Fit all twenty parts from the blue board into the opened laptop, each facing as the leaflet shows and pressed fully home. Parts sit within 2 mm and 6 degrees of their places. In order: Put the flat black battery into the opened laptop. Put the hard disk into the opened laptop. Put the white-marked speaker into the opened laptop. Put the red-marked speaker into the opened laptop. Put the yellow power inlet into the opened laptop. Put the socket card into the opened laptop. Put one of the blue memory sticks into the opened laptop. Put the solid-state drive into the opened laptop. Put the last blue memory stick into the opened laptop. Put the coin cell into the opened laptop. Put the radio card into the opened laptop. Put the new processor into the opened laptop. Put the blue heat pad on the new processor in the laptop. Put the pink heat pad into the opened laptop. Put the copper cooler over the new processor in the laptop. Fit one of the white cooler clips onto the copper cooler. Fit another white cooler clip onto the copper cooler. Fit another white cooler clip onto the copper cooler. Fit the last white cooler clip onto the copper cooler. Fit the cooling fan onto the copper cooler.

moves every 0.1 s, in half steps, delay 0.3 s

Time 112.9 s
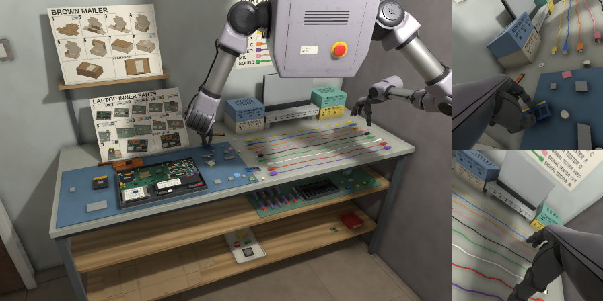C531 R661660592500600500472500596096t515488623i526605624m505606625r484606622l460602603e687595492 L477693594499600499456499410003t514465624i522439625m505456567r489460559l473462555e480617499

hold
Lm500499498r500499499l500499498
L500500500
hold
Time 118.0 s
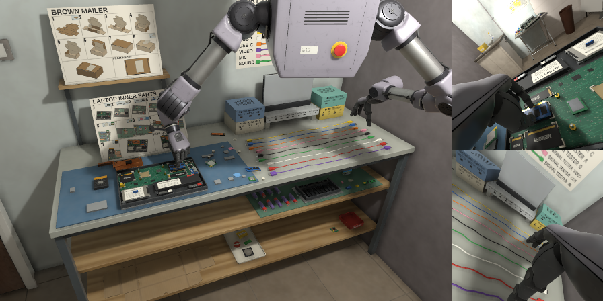C531 R661660592500600500472500596096t515488623i526605624m505606625r484606622l460602603e687595492 L450691538501600499445501584004t514465624i522439625m505455563r488457556l472460551e460604496

L500508500
L500506500t501495499m500500501
L500506500i500505499r500500501l500500501
Lm500500502
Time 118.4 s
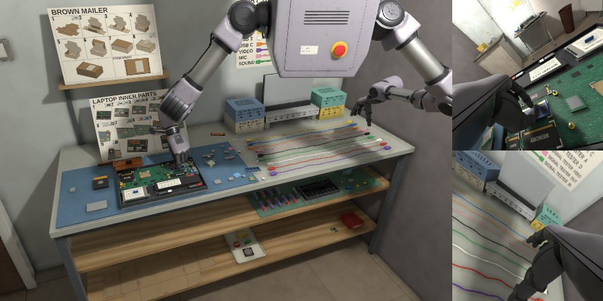C531 R661660592500600500472500596096t515488623i526605624m505606625r484606622l460602603e687595492 L450693538501600499445501584004t515465624i522438625m505455564r488458557l472460552e462605497

L500502500r500500501
L501498498
L500496500
L500494500l500501501
L500492500
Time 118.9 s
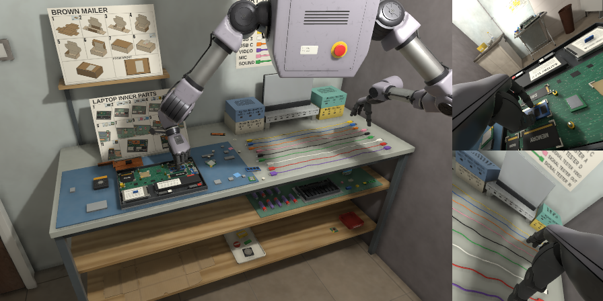C531 R661660592500600500472500596096t515488623i526605624m505606625r484606622l460602603e687595492 L450694538501600499445501584003t515465624i522438625m505455566r488458558l472460553e462605497

L498492499r500501501
Lt500498500i500501500
L500498500t499505501i500497501m500501509r500502508l500501506
Lt499504501
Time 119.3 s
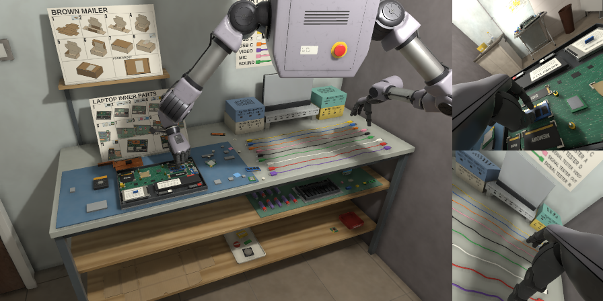C531 R661660592500600500472500596096t515488623i526605624m505606625r484606622l460602603e687595492 L450692538501600499445501584000t516461623i521443624m505455566r488458558l473461553e461604496

Lt500499500i500502500m500501505r500501504l500501504
Li500504499m500500497r500499498l500500498
Lm500500497r500500497
Lt500504501i500498501m500500502r500500502l500500501
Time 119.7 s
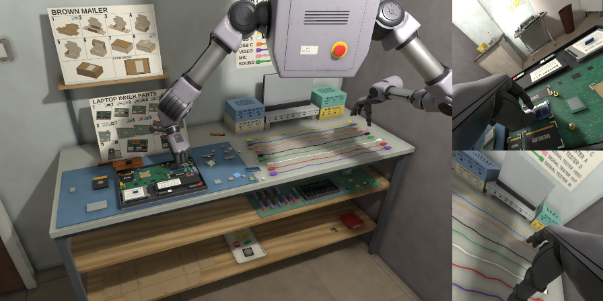C531 R661660592500600500472500596096t515488623i526605624m505606625r484606622l460602603e687595492 L450692538501600499445501584000t515464624i522441625m505457574r489460565l473462559e461604496

hold
Lt499506501i500496501
L501494503501498498500l500500501
L504488506501496498500t500502500
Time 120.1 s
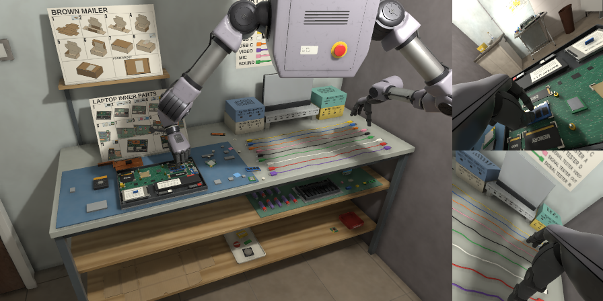C531 R661660592500600500472500596096t515488623i526605624m505606625r484606622l460602603e687595492 L450692538501600499445501584000t515462624i521443625m505457572r489460564l473462558e461604496

L506486516500486500500
L511490526500476500500
L513494536500468500500
L515498541500464500500
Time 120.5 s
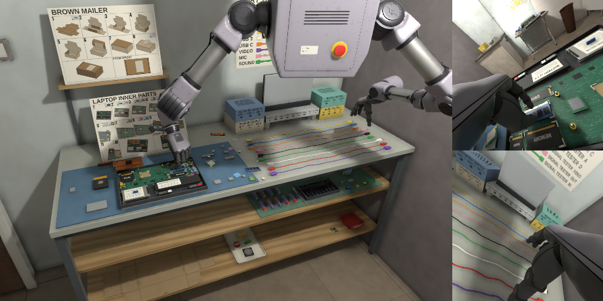C531 R661660592500600500472500596096t515488623i526605624m505606625r484606622l460602603e687595492 L450690539501600500443501582003t515466624i522440625m505457574r489460566l473462559e459603496

L516500544500464500500
L516500544500462500500
L517500542500462500500
L517500542500464500500
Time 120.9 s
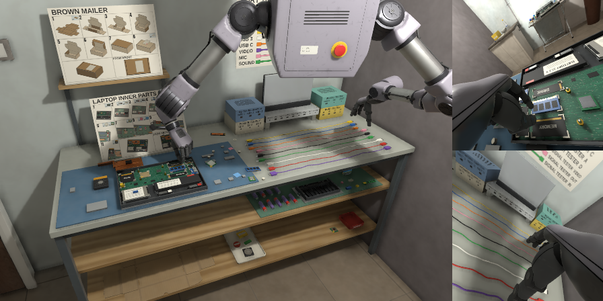C531 R661660592500600500472500596096t515488623i526605624m505606625r484606622l460602603e687595492 L453689547501600500425501566003t515466624i522440625m505457574r489460566l473462559e458603500

L517500542500464500500
L515500541501462498500
L515500541501462498500
L517500542500464500500
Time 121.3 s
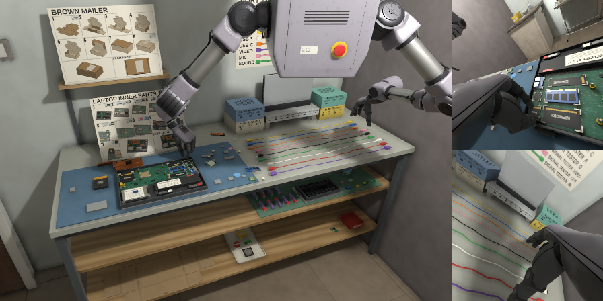C531 R661660592500600500472500596096t515488623i526605624m505606625r484606622l460602603e687595492 L457689556501600499410501543003t515467624i522440625m505457574r489460566l473462559e458604504

L519500543500464500500
L517500542500462500500
L517500542500462500500
L517500542500464500500
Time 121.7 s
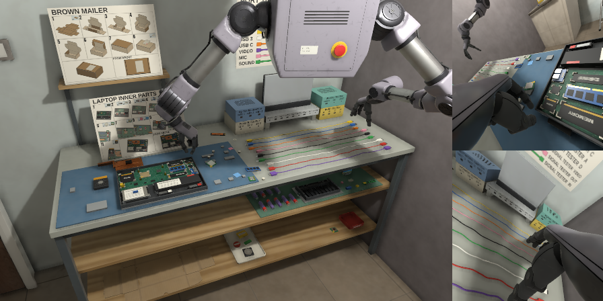C531 R661660592500600500472500596096t515488623i526605624m505606625r484606622l460602603e687595492 L461689565501600499401502517003t515467624i522440625m505457574r489460566l473462559e458605506

L517500542502462501500
L515500541502462501500
L515500541500464500500
L516500544500464500500
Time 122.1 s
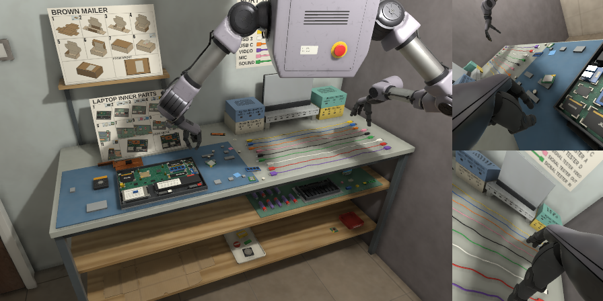C531 R661660592500600500472500596096t515488623i526605624m505606625r484606622l460602603e687595492 L464689575502600499401501488003t515467624i522440625m505457574r489460566l473462559e460606507

L519500543502464501500
L517500542502462501500
L516500539500462500500
L519500543500462500500
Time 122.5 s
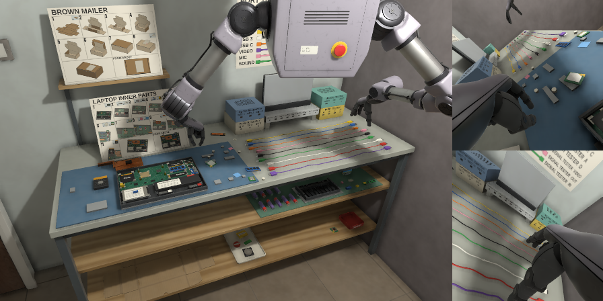C531 R661660592500600500472500596096t515488623i526605624m505606625r484606622l460602603e687595492 L468689584501600499408501461003t515467624i522440625m505457574r489460566l473462559e463608507

L519500543499464502500
L517500542501464503500
L517500542502462501500
L517500542502462501500
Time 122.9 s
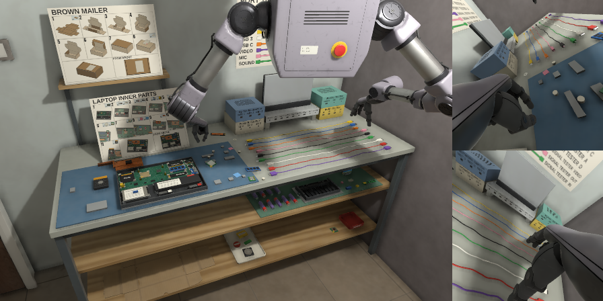C531 R661660592500600500472500596096t515488623i526605624m505606625r484606622l460602603e687595492 L472689593502600499422501437003t515467624i522440625m505457574r489460566l473462559e468612507

L516498544499462502500
L517498542499462502500
L519500543499462502500
L518502540501464503500
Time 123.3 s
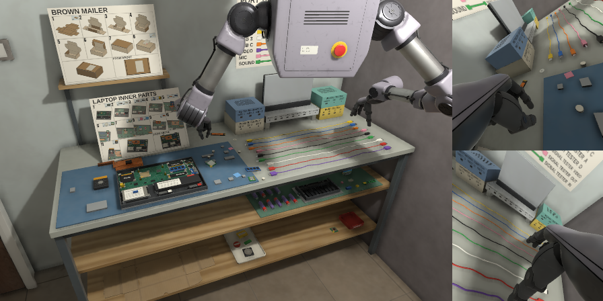C531 R661660592500600500472500596096t515488623i526605624m505606625r484606622l460602603e687595492 L475689602501600500443500418003t515467624i522440625m505457574r489460566l473462559e476617509

L517500542501464503500
L517500542500462500500
L517500542500462500500
L517500542499464502500
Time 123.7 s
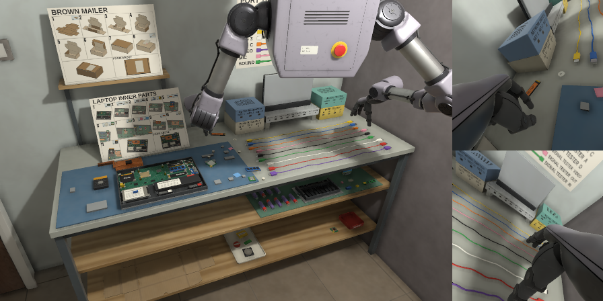C531 R661660592500600500472500596096t515488623i526605624m505606625r484606622l460602603e687595492 L479689611501600499468500405003t515467624i522440625m505457574r489460566l473462559e488622513

L519500543499464502500
L519502543501464503500
L514506539501466503500
L513510532499470502500
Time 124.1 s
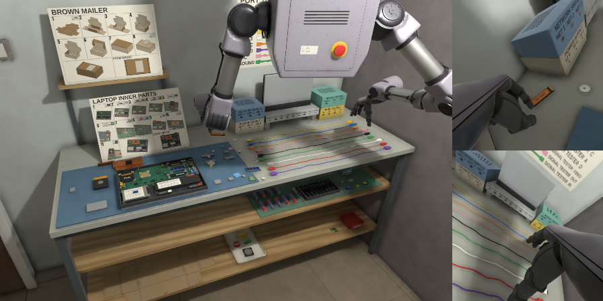C531 R661660592500600500472500596096t515488623i526605624m505606625r484606622l460602603e687595492 L482689620501600499495499400003t515467624i522440625m505457574r489460566l473462559e499625520

L508510521499480502500
L504510511499492502500
L502508501
hold
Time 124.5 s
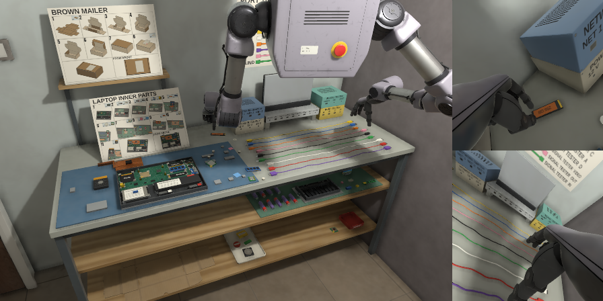C531 R661660592500600500472500596096t515488623i526605624m505606625r484606622l460602603e687595492 L485690628501600499518499402003t515467624i522440625m505457574r489460566l473462559e507626527

hold
hold
hold
hold
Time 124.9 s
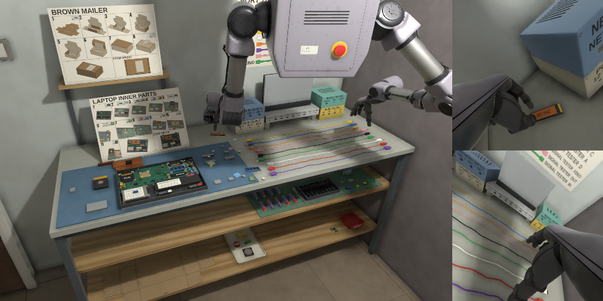C531 R661660592500600500472500596096t515488623i526605624m505606625r484606622l460602603e687595492 L486691629500600499520499402003t515467624i522440625m505457574r489460566l473462559e508626528

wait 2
L506510502
L513518506500498500500
L516522509
L515526506
L509524504
L504518500
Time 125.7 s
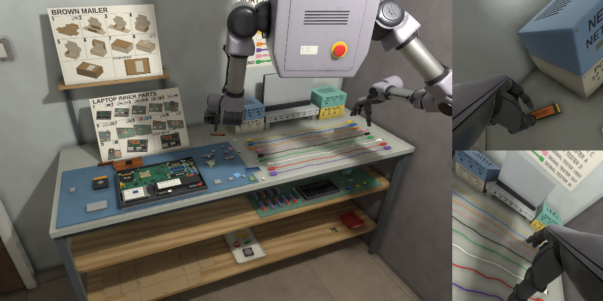C531 R661660592500600500472500596096t515488623i526605624m505606625r484606622l460602603e687595492 L487694629500600499521499402003t515467624i522440625m505457574r489460566l473462559e510626530

L500512500
L498510499
hold
hold
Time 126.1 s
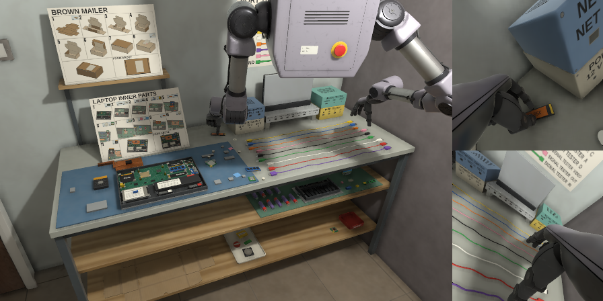C531 R661660592500600500472500596096t515488623i526605624m505606625r484606622l460602603e687595492 L489699630500600499521499402003t515467624i522440625m505457574r489460566l473462559e511626532

Lt500498500
L500502500t500495500i500504500
hold
Lt500495500i500499500
Lt500494500
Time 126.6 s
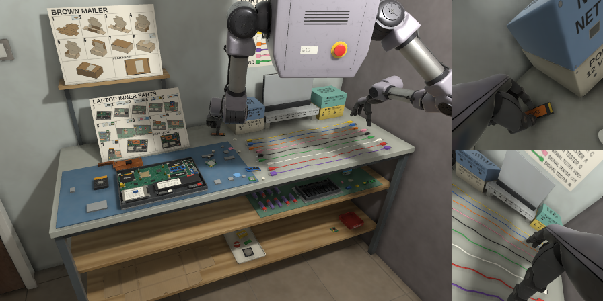C531 R661660592500600500472500596096t515488623i526605624m505606625r484606622l460602603e687595492 L489699630500600499521499402002t515466625i522440625m505457574r489460566l473462559e511626532

Lt500493500
Lt500496499i500501500
Lt501494497i500507498m500500499r500500499
Lt501490496i499512497m500500497r500500497l500500497
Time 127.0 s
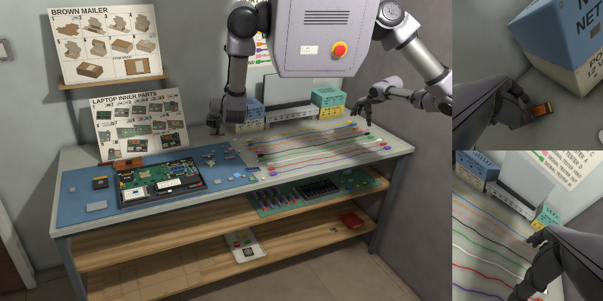C531 R661660592500600500472500596096t515488623i526605624m505606625r484606622l460602603e687595492 L489699630500600499521499402000t515461625i522439625m505457574r489460566l473462559e511626532

Lt502488495i499514495
Lm500500497r500500497
Lm500500497r500500497l500500498
L502498496m500500497l500500498
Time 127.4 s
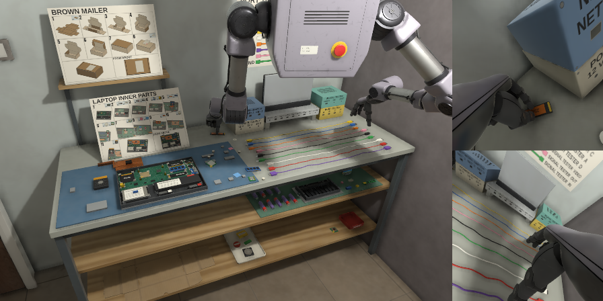C531 R661660592500600500472500596096t515488623i526605624m505606625r484606622l460602603e687595492 L489699630500600499521499402000t515460624i521442626m505457572r489460564l473462557e511626532

L502492496m500500497r500500497l500500498
L500474500
L499458502m500500497r500499497l500499498
L499456502
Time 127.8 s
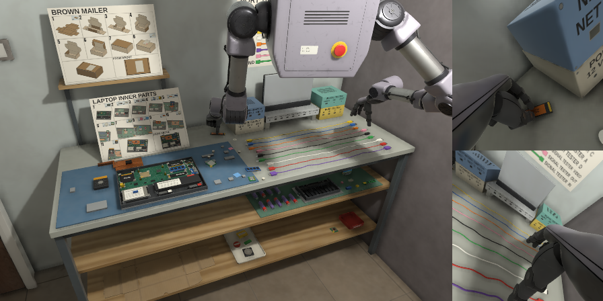C531 R661660592500600500472500596096t515488623i526605624m505606625r484606622l460602603e687595492 L489699630500600499521499402000t515460624i521442626m505457568r489460560l473462555e511626531

L500464500m500500497r500499498l500499498
L500478500
Lm500499498r500499498l500499498
hold
